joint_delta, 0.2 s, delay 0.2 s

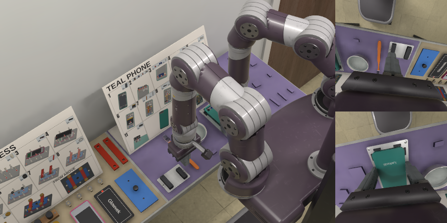R joints -27 43 31 108 0 -2 27, 322 -56 31, -1 0 -100, 1 100 0, 76. L joints 3 9 58 112 -7 1 4, 286 201 92, 1 0 -100, 1 100 0, 0. Torso joints 797. Base. Camera -296 679 1401, 48 -35 -81, -63 -77 -4

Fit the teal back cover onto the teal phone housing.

R501499499505478492521515 L500500500500500500500500 B500500500
